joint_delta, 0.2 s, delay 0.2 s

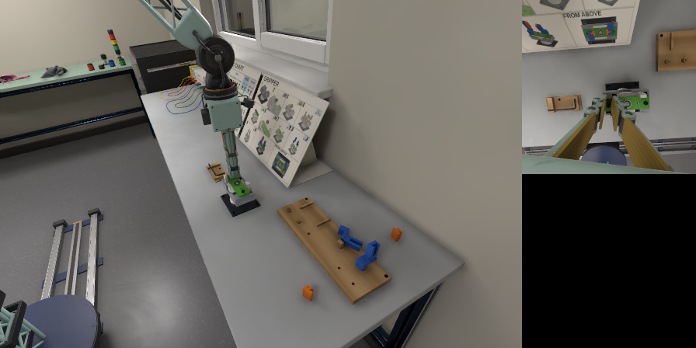R joints 8 54 90 1 36 3, 886 -121 98, 0 1 -100, -21 -98 -1, 14. Torso joints 167. Base. Camera 695 -781 557, 32 75 -58, 89 -45 -8

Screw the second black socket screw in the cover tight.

R494498506496493116500 B500500500
